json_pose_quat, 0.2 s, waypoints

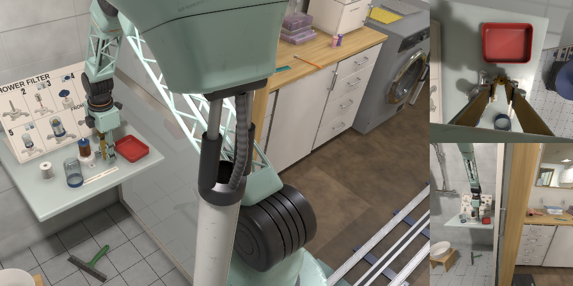R 862 -49 35, -1 0 -100, -100 0 1, 23. Base. Camera -251 454 1116, 55 -53 -64, -65 -75 7
{"arm": {"position": [0.862, -0.049, 0.035], "rotation": [0.003, 0.708, -0.706, -0.003], "gripper": 0.023}, "base": [0.000, 0.000, 0.000]}

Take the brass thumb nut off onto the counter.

{"arm": {"position": [0.862, -0.049, 0.029], "rotation": [0.001, 0.686, -0.727, 0.000], "gripper": 0.042}}
